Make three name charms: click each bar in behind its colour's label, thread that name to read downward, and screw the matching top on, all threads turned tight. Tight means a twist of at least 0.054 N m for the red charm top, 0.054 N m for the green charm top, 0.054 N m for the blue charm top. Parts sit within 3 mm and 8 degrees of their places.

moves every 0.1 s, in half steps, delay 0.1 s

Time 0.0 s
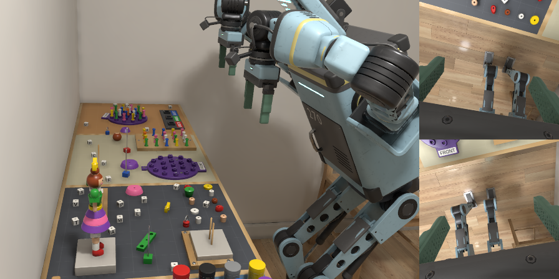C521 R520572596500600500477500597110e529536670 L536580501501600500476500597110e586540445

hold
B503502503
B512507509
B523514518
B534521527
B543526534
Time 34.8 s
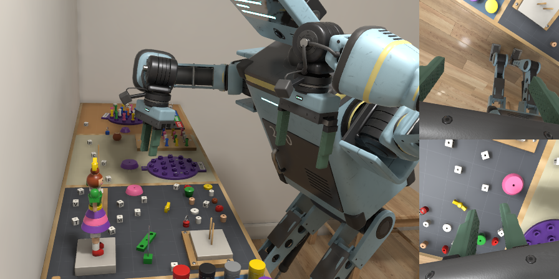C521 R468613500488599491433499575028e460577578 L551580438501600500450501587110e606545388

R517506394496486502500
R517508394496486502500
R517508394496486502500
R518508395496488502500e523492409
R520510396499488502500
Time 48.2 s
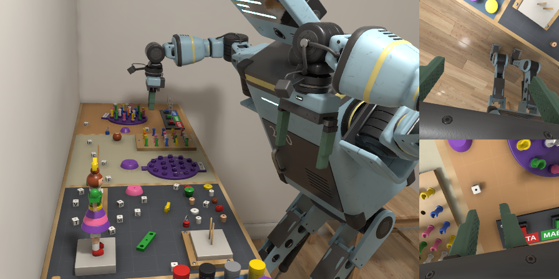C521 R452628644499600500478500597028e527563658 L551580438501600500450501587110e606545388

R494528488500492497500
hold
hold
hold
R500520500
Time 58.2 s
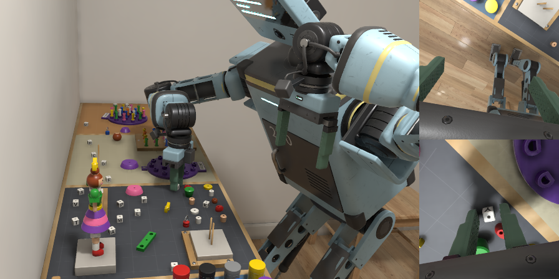C521 R487646524500600501534499594028e467600597 L551580438501600500450501587110e606545388

hold
R500498500500500500479
hold
R500500500
hold
hold
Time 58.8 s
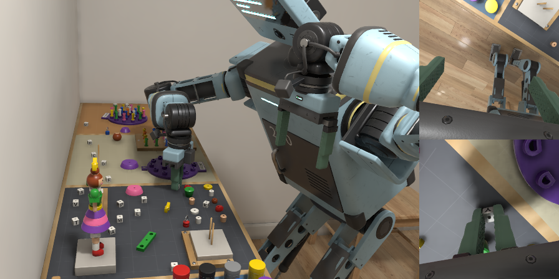C521 R487646524500600501534499594013e467600597 L551580438501600500450501587110e606545388

hold
R495468506500498500500e494476501
R485436516500496500500
R465430539500494500500
R446444559500492500500
R437456575500492500500
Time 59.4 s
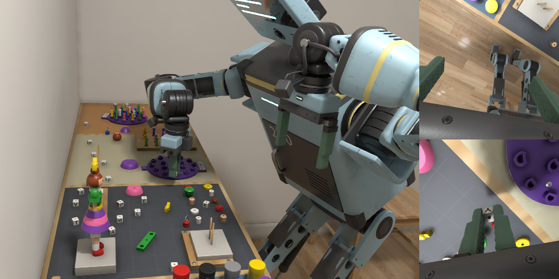C521 R481634530500600500531500595013e467591606 L551580438501600500450500587110e606545388

R435466581500492500500
R436472585502492501500
R438476586502492501500
R441480589500490500500
R443482593500490500500
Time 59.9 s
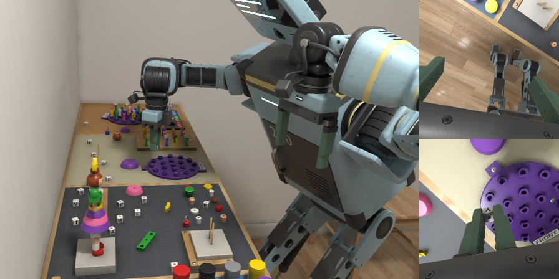C521 R466626550500600500524500597013e476583625 L551580438501600500450501587110e606545388

R448484593503492500500
R451484596502492501500
R455486597500490500500
R460488600500490500500
R464490601500492500500
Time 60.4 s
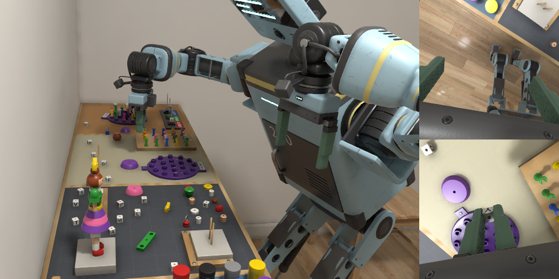C521 R451621579501600500515500599013e494573644 L551580438501600500450501587110e606545388

R467488604502492501500
R473490603502492501500
R477492604500490500500e548484527
R482492608500490500500
R486492609502492501500
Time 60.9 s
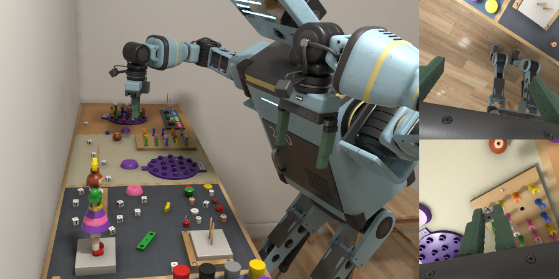C521 R444619607500600499507501600013e508567652 L551580438501600500450500587110e606545388

R494494609503492500500
R499494606500490500500
R505494608500490500500
R508496610502492501500
R513496607502492501500e531492509
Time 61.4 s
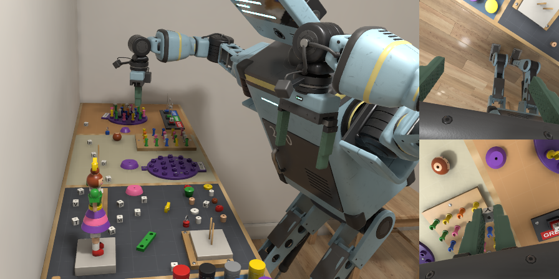C521 R444617637500600499499501600013e519562656 L551580438501600500450501587110e606545388

R516496606500492500500e529498508
R522498606501490498500e528498507
R526498606501490498500
R530498605502492501500
R534500603502492501500
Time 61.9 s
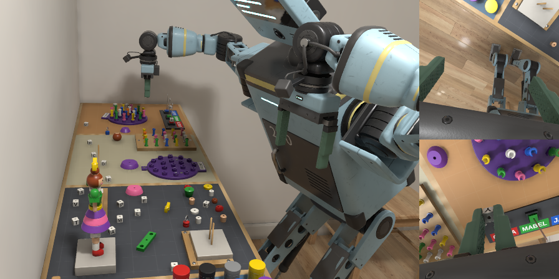C521 R450616666500600499491501600013e526561658 L551580438501600500450501587110e606545388

R538500601500492500500
R540502602500490500500
R541504598502490501500
R542506589503492500500
R534510570501494498500
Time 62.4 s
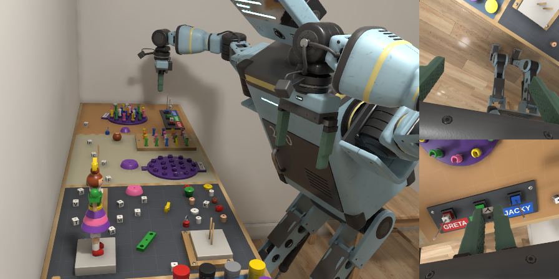C521 R460617691500600499483501599013e529561658 L551580438501600500450501587110e606545388

R523516546
R510512520
R504504505502498501500
hold
R500500500500500500500
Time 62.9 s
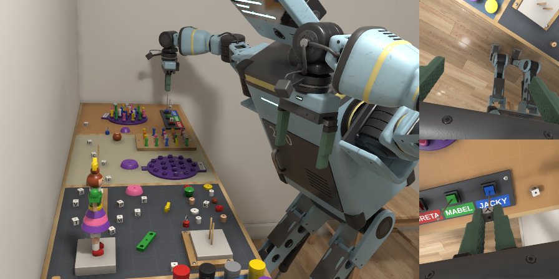C521 R465619701500600500480500598013e529562658 L551580438501600500450501587110e606545388

hold
hold
R500506500
R502512501
R500516500
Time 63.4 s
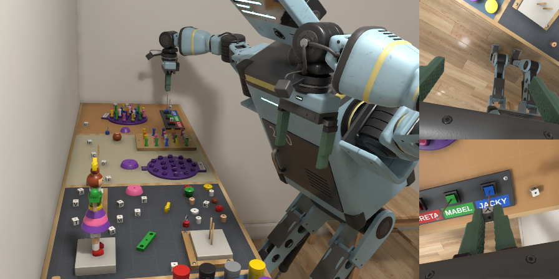C521 R465620702500600500480500598013e528562658 L551580438501600500450501587110e606545388

R500514500
R500514500
R500512500
R498508499
hold
